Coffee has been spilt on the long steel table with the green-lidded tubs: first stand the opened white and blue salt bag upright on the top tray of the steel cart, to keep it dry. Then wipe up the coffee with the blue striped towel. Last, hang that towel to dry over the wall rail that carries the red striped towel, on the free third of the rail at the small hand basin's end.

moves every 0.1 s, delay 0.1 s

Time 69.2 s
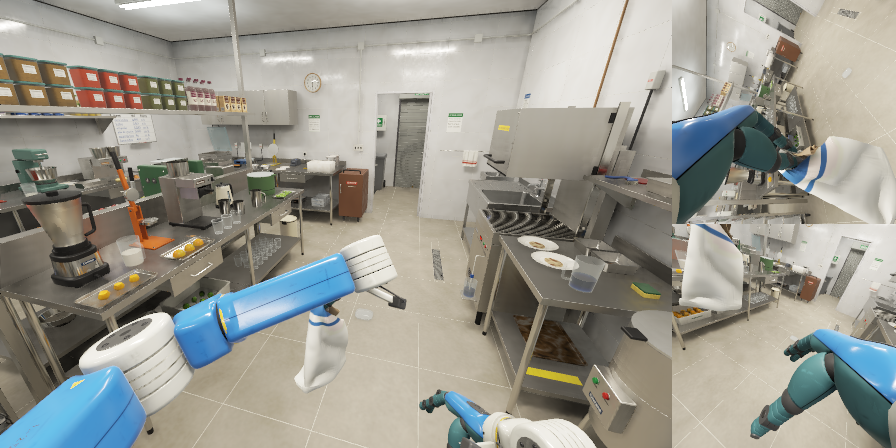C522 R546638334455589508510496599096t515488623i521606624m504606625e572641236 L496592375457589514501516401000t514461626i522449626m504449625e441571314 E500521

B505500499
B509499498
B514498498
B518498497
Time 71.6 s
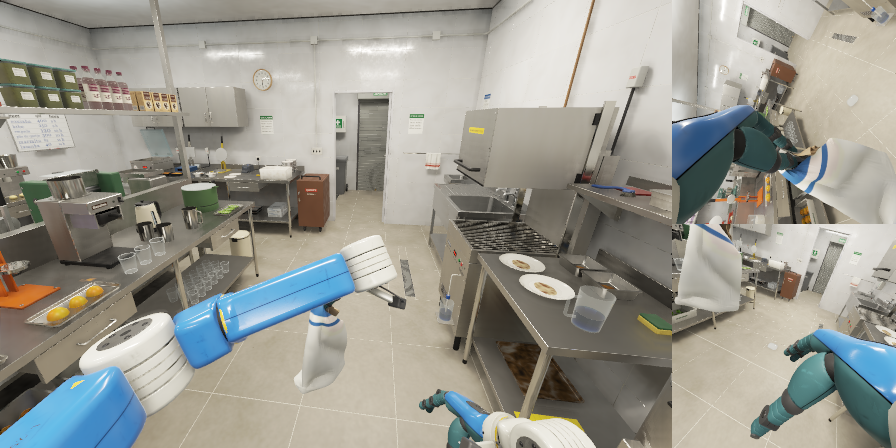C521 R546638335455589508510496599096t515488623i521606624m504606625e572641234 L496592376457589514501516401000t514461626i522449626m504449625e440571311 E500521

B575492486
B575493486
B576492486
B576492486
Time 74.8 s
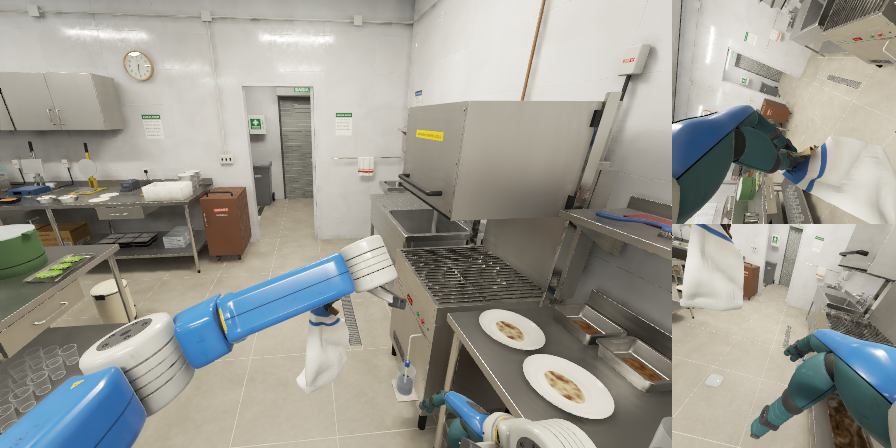C522 R546638335455589508510496599096t515488623i521606624m504606625e572641236 L496592375457589514501516401000t514461626i522449626m504449625e440571314 E500521

hold
hold
hold
hold
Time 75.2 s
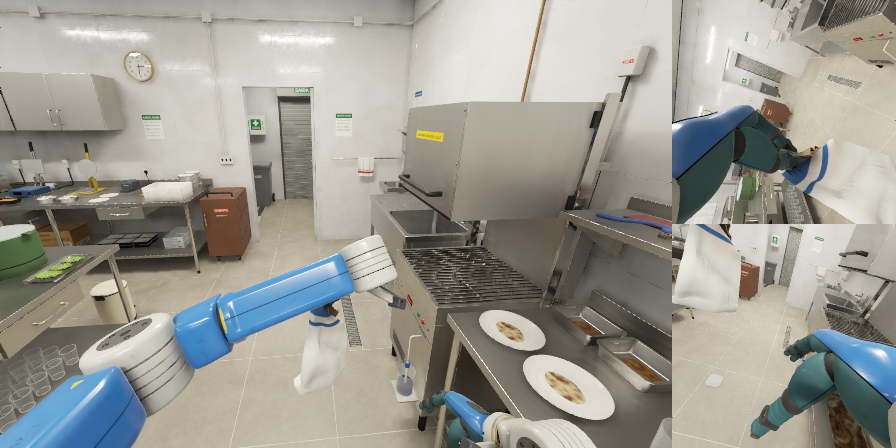C521 R546638335455589508510496599096t515488623i521606624m504606625e572641238 L496592376457589514501516401000t514461626i522449626m504449625e441571315 E500521

hold
hold
hold
hold
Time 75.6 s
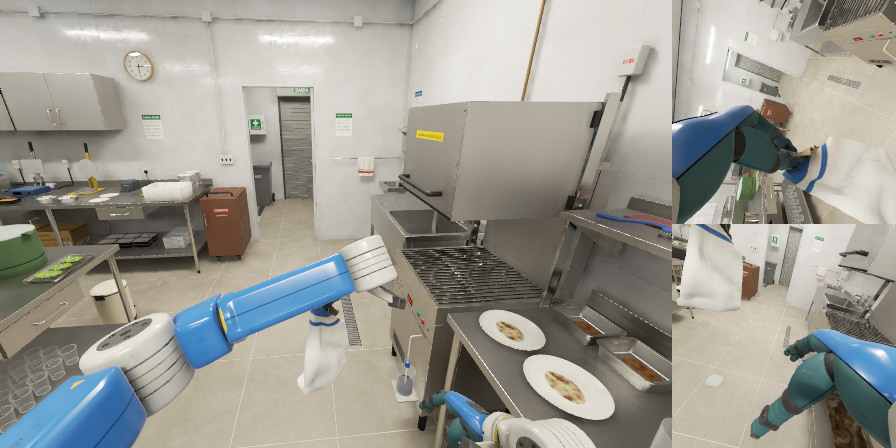C522 R546638335455589508510496599096t515488623i521606624m504606625e572641237 L496592376457589514501516401000t514461626i522449626m504449625e441571315 E500521

hold
hold
hold
hold
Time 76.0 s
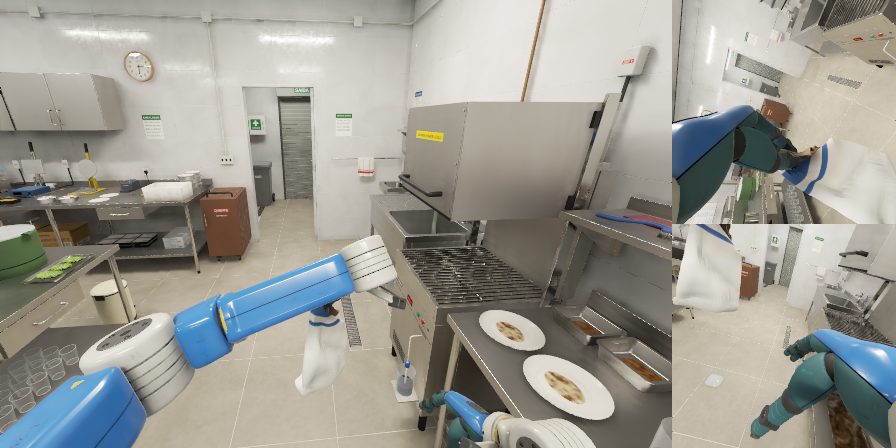C521 R546638335455589508510496599096t515488623i521606624m504606625e572641237 L496592376457589514501516401000t514461626i522449626m504449625e441571315 E500521

hold
hold
hold
hold
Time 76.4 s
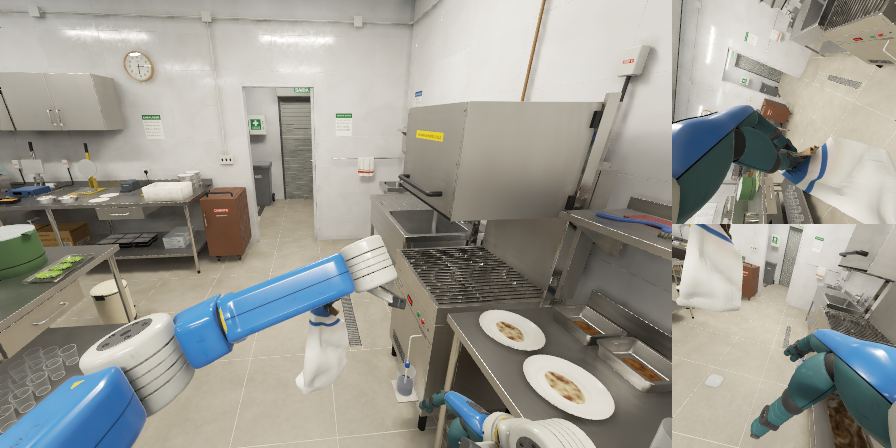C521 R546638335455589508510496599096t515488623i521606624m504606625e572641237 L496592376457589514501516401000t514461626i522449626m504449625e441571315 E500521

hold
hold
hold
hold
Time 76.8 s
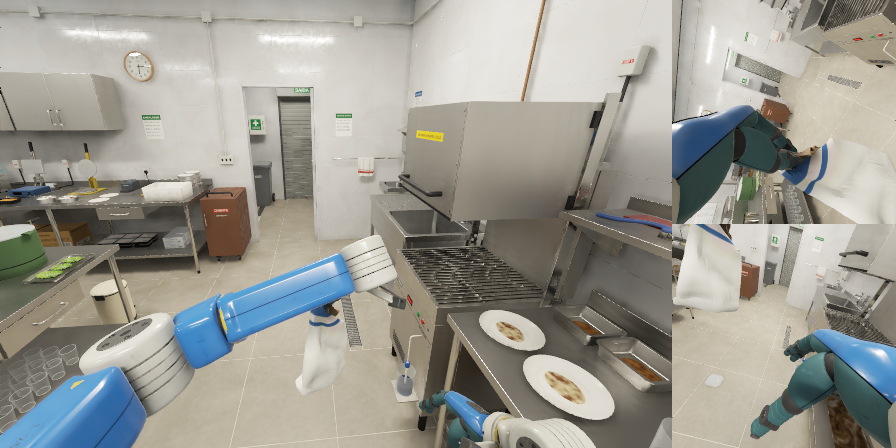C521 R546638335455589508510496599096t515488623i521606624m504606625e572641237 L496592376457589514501516401000t514461626i522449626m504449625e441571315 E500521

hold
hold
hold
hold
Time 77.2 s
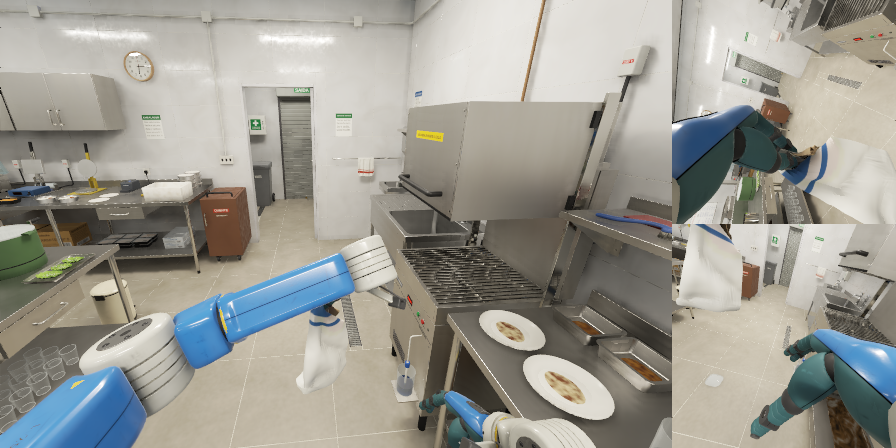C521 R546638335455589508510496599096t515488623i521606624m504606625e572641237 L496592376457589514501516401000t514461626i522449626m504449625e441571315 E500521

hold
hold
hold
B501500500
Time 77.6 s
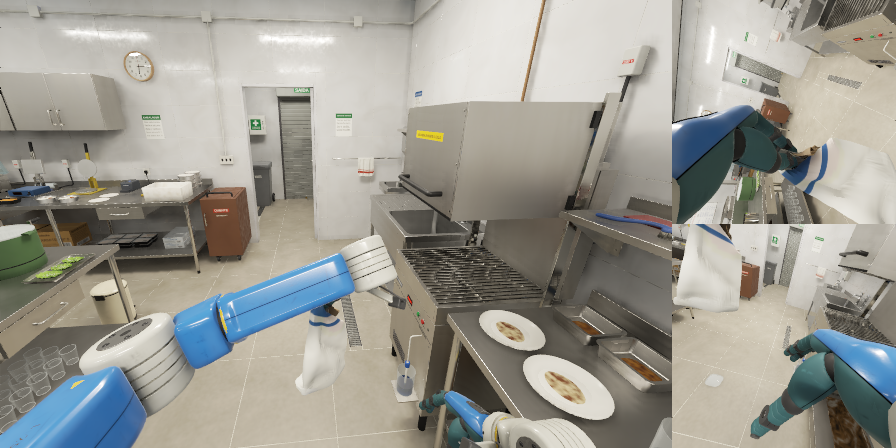C521 R546638335455589508510496599096t515488623i521606624m504606625e572641237 L496592376457589514501516401000t514461626i522449626m504449625e441571315 E500521

B504500500
B508500501
B513501501
B518501501
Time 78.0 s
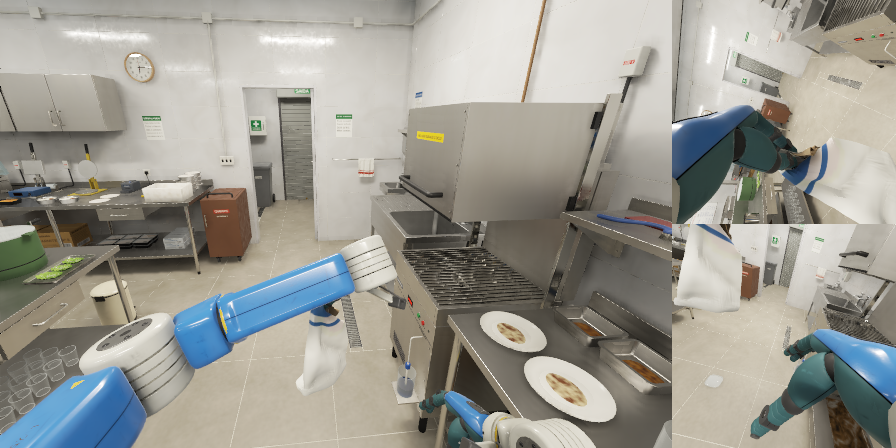C521 R546638335455589508510496599096t515488623i521606624m504606625e572641238 L496592376457589514501516401000t514461626i522449626m504449625e441572315 E500521

B524501501
B528501501
B532501502
B536501502
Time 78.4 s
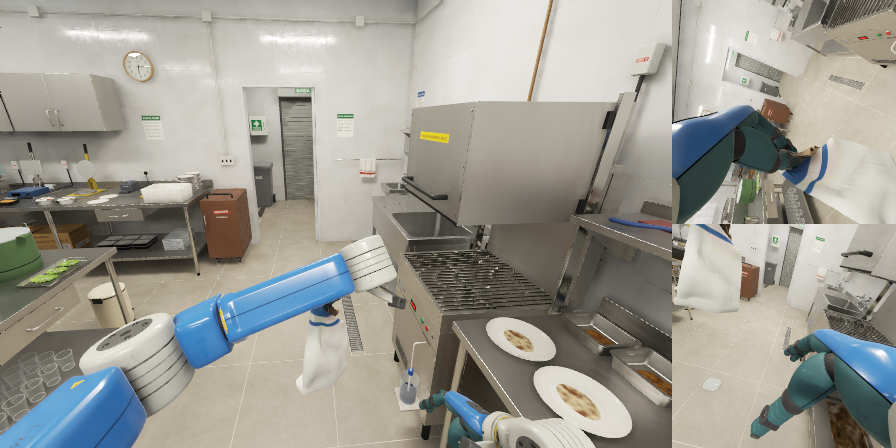C521 R546638335455589508510496599096t515488623i521606624m504606625e572641236 L496592376457589514501516401000t514461626i522449626m504449625e441572314 E500521

B541501502
B545501502
B549501503
B551502503
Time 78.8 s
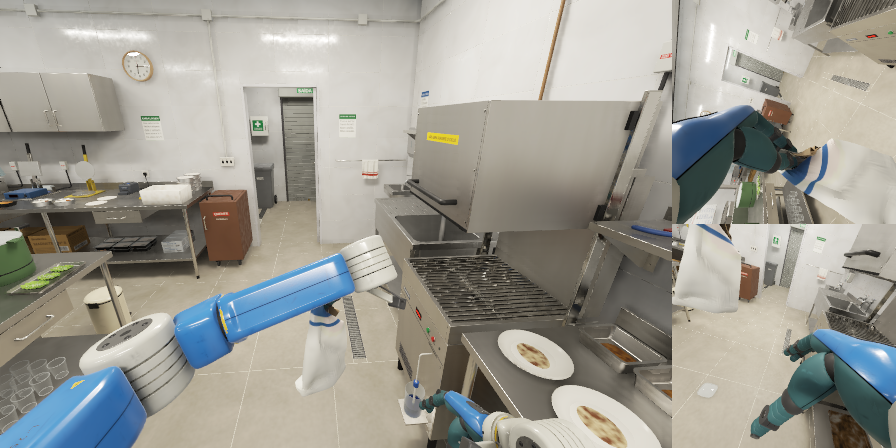C521 R546638335455589508510496599096t515488623i521606624m504606625e572641236 L496592376457589514501516401000t514461626i522449626m504449625e441572313 E500521

B555502503
B558502503
B562502504
B565503504
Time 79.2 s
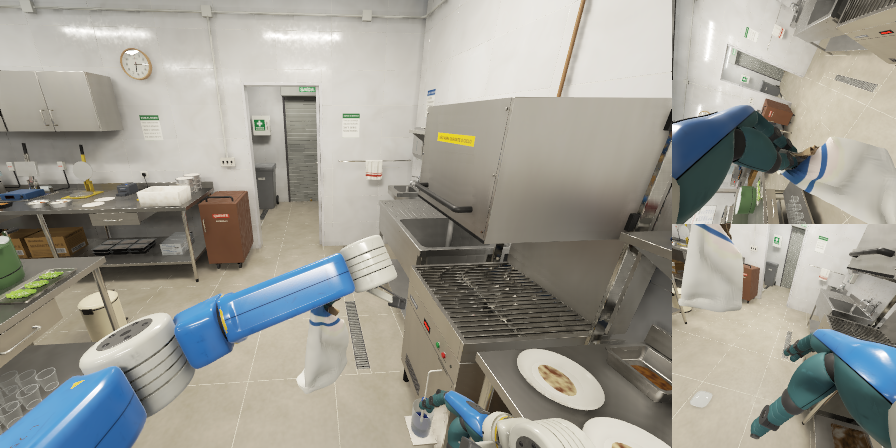C521 R546638335455589508510496599096t515488623i521606624m504606625e572641234 L496592376457589514501516401000t514461626i522449626m504449625e441571312 E500521

B568502504
B568502504
B571502504
B572503504
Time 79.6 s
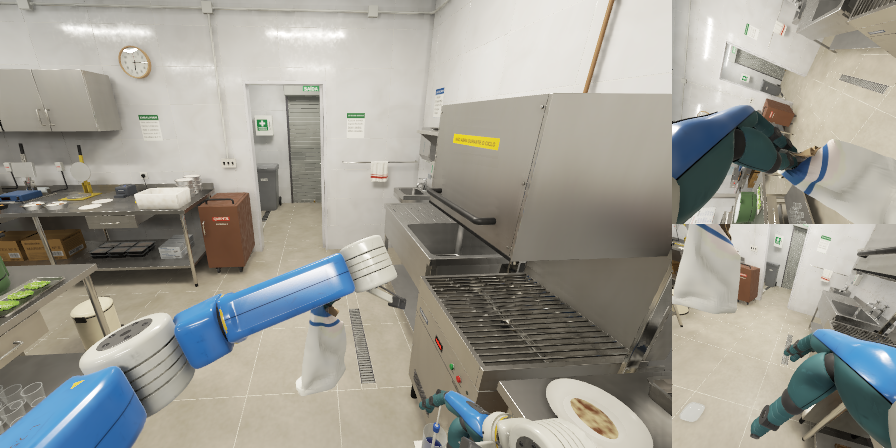C521 R546638335455589508510496599096t515488623i521606624m504606625e572641234 L496592376457589514501516401000t514461626i522449626m504449625e441571311 E500521

B575503504
B574503504
B576502504
B576502504
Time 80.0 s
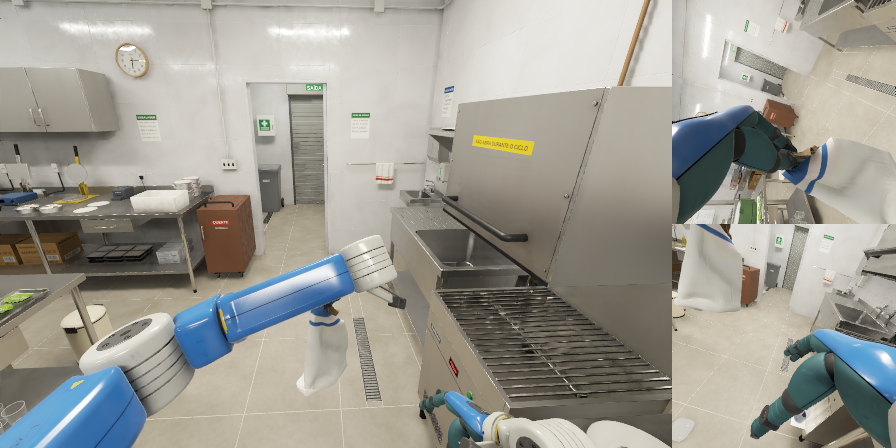C521 R546638335455589508510496599096t515488623i521606624m504606625e572641233 L496592376457589514501516401000t514461626i522449626m504449625e441571311 E500521

B575503504
B576503505
B575503505
B575502504
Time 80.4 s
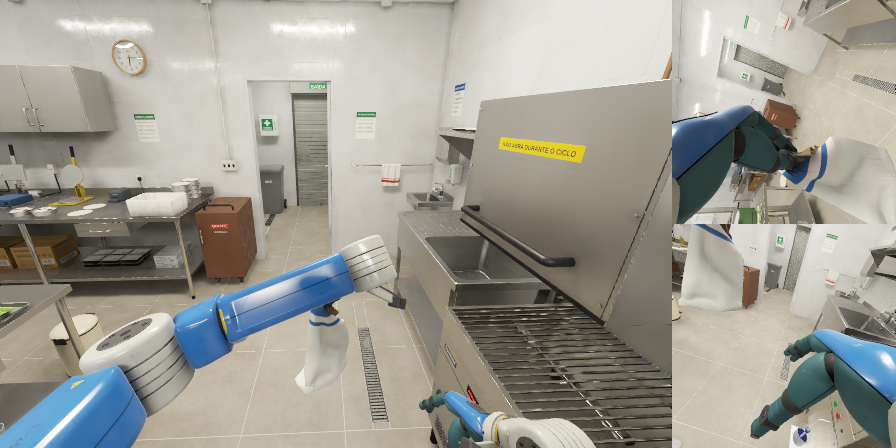C522 R546638335455589508510496599096t515488623i521606624m504606625e572641233 L496592376457589514501516401000t514461626i522449626m504449625e441571311 E500521

B572502504
B572502504
B570503504
B567503504
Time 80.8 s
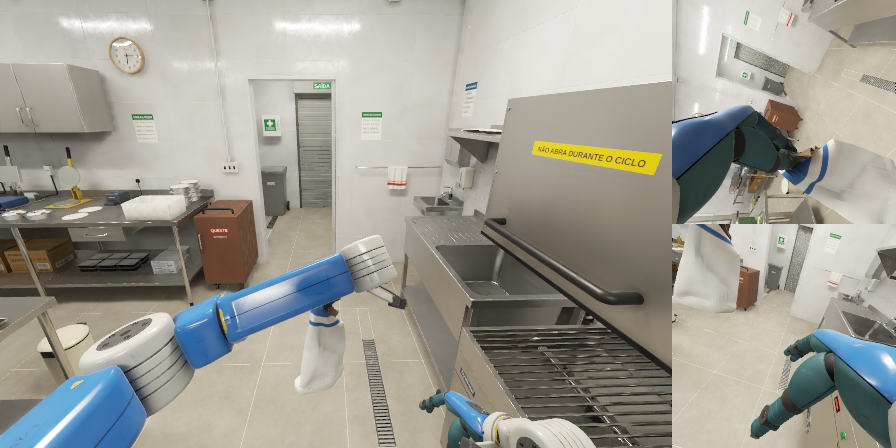C522 R546638335455589508510496599096t515488623i521606624m504606625e572641233 L496592376457589514501516401000t514461626i522449626m504449625e441571311 E500521

B566502504
B562502503
B561502503
B557502503
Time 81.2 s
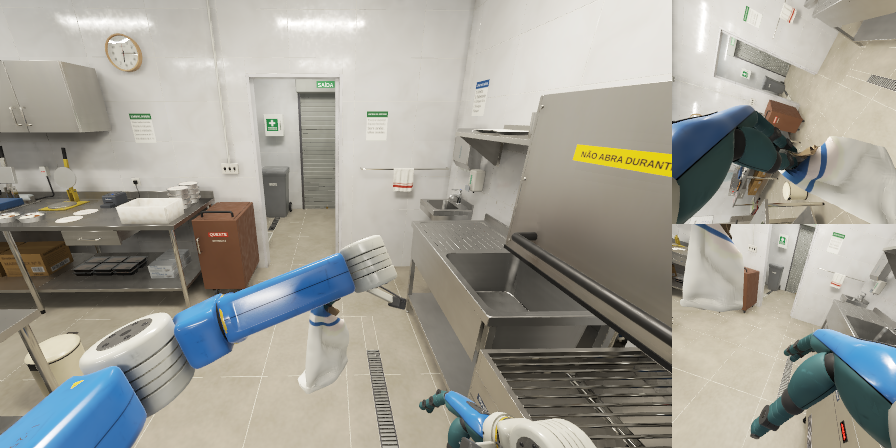C522 R546638335455589508510496599096t515488623i521606624m504606625e572641233 L496592375457589514501516401000t514461626i522449626m504449625e441571311 E500521

B553502503
B549502503
B546501503
B543501502
